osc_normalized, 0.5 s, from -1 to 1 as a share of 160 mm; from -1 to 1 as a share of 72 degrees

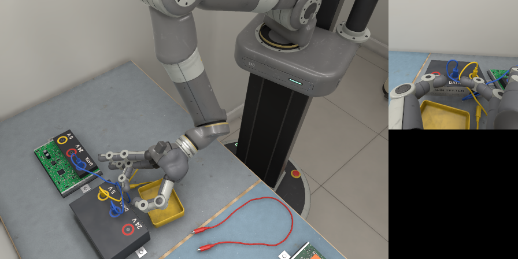R 593 -131 944, 90 -30 -31, -31 -95 1, 27, tips 0 -26 159, 30 123 159, 0 24 160, -30 123 158. Camera 848 219 1701, -54 -34 -77, -54 84 1

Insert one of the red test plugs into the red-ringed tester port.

[-0.217, 0.757, 0.125, 0.103, 0.235, -0.183, 0.58, 0.000, 0.000, 0.000, 0.000, 0.007, -0.005, 0.000, 0.000, 0.000, 0.000, 0.000, 0.000]
